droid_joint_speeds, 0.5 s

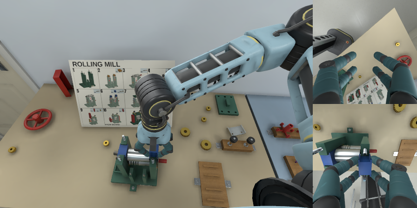R joints 106 34 -107 131 -83 73 22, 305 -64 1039, -5 3 -100, -32 -95 -1, 19, tips 18 -17 129, 19 18 130, -19 18 131, -19 -18 130. L joints 99 98 -83 125 -82 103 58, 333 400 1130, 0 0 -100, 87 50 0, 35, tips 18 26 131, 19 -25 131, -19 -26 131, -19 26 131. Torso joints 790. Base. Camera 125 -19 1483, 60 -17 -78, -28 -96 0

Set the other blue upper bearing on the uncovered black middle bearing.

[0.01, -0.09, -0.02, -0.02, -0.03, 0.04, 0.08, 0.96, 0.000, 0.000, 0.000, 0.000, 0.000, 0.000, 0.000, 0.000, 0.000, 0.000, 0.000, 0.000, 0.00, 0.00, 0.00, 0.00, 0.00, 0.00, 0.00, 0.68, 0.000, 0.000, 0.000, 0.000, 0.000, 0.000, 0.000, 0.000, 0.000, 0.000, 0.000, 0.000, 0.000, 0.000, 0.000, 0.000]
